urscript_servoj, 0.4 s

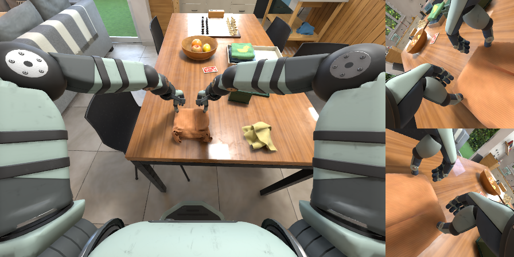R joints 126 11 41 91 27 -8 -25, 578 -44 800, -9 4 -99, 93 37 -7, 36, tips 13 15 104, 17 64 105, 3 64 105, -10 64 102. L joints 127 13 39 92 27 -8 -25, 579 64 800, -10 -4 -99, -94 34 8, 37, tips 13 -15 105, 18 -64 105, 4 -64 105, -10 -64 102. Torso joints 554. Base. Head 0 55. Camera 127 0 1277, 57 0 -82, 0 -100 0
servoj([2.2041, 0.1980, 0.7095, 1.5883, 0.4738, -0.1348, -0.4422]) # right
rq_move(140) # right
set_thumb([0.013, 0.015, 0.104]) # right
set_index([0.017, 0.064, 0.105]) # right
set_middle([0.003, 0.064, 0.105]) # right
set_ring([-0.010, 0.064, 0.102]) # right
servoj([2.2235, 0.2266, 0.6750, 1.6058, 0.4651, -0.1403, -0.4295]) # left
rq_move(138) # left
set_thumb([0.013, -0.015, 0.105]) # left
set_index([0.018, -0.064, 0.105]) # left
set_middle([0.004, -0.064, 0.105]) # left
set_ring([-0.010, -0.064, 0.102]) # left
set_torso([0.554])
set_base([0.000, 0.000, 0.0000])
set_head([0.0017, 0.9611])

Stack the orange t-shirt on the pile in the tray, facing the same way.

servoj([2.1413, 0.1940, 0.7061, 1.5639, 0.4665, -0.1021, -0.4552]) # right
rq_move(139) # right
set_index([0.017, 0.063, 0.105]) # right
servoj([2.1702, 0.2142, 0.6584, 1.5947, 0.4413, -0.0961, -0.4368]) # left
rq_move(139) # left
set_thumb([0.013, -0.014, 0.104]) # left
set_torso([0.556])
